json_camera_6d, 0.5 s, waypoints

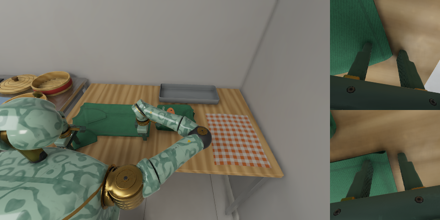R -109 140 860, 0 69 72, -6 72 -69, 40. L -466 191 798, 0 69 72, -6 72 -69, 40. Base. Camera 700, 1 -74 -68
{"right": {"position": [-0.109, 0.140, 0.860], "rotation": [0.998, 0.044, -0.036, -0.057, 0.719, -0.692], "gripper": 0.040}, "left": {"position": [-0.466, 0.191, 0.798], "rotation": [0.998, 0.045, -0.038, -0.059, 0.718, -0.694], "gripper": 0.040}, "base": [0.000, 0.000, 0.000]}

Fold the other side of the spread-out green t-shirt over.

{"right": {"position": [-0.109, 0.138, 0.864], "rotation": [0.998, 0.046, -0.035, -0.058, 0.718, -0.693], "gripper": 0.026}, "left": {"position": [-0.466, 0.189, 0.803], "rotation": [0.998, 0.048, -0.035, -0.059, 0.721, -0.691], "gripper": 0.026}, "base": [0.000, 0.000, 0.000]}
